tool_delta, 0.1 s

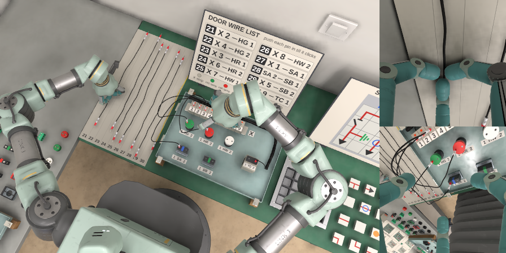R 72 924 289, -28 95 10, 9 13 -99, 78, tips 0 -47 147, 41 24 146, -40 23 146. L -324 1197 471, 0 100 0, 100 0 5, 9, tips 0 12 132, 11 -6 132, -11 -6 131. Base. Camera 1196, 0 96 27, 100 0 0

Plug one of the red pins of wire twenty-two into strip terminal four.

R479485476506490500501t500500500i500500500m500500500 L501500502500500500497t500496500i496503500m497498501 B500500500
